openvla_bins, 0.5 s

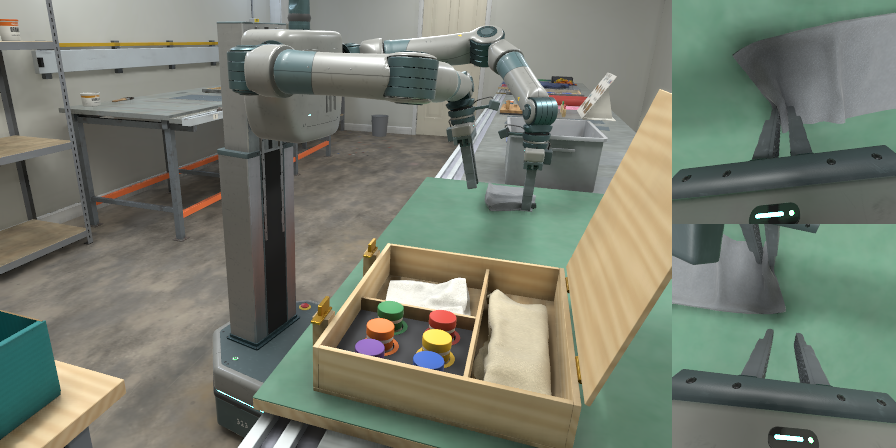R 375 -115 1385, 22 94 26, -34 33 -88, 35. L 532 -54 1410, 0 93 38, 34 -36 87, 13. Base. Camera 447, 1 -94 -35

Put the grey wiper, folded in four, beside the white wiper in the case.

128 128 128 128 128 128 70 128 128 129 130 129 126 10 128 128 128
